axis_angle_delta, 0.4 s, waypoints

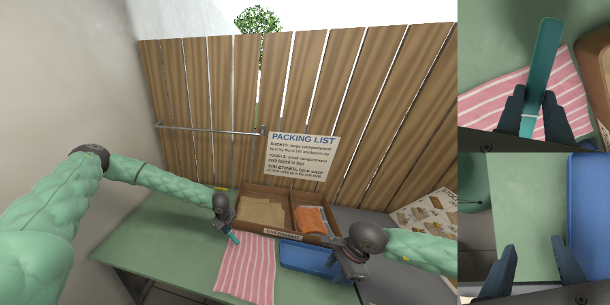R 524 -266 188, -3 18 -98, 98 17 0, 42. L 643 158 120, 13 -10 -99, 78 -60 17, 22. Base. Camera 152 21 820, 86 22 -46, 25 -97 0

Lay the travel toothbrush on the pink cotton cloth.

right position: 0.0 0.0 0.0
left position: -6.5 -8.6 -3.4; rotation: -0.02 0.00 1.00 27.9; gripper: 2.0
base: 0.0 0.0 0.0
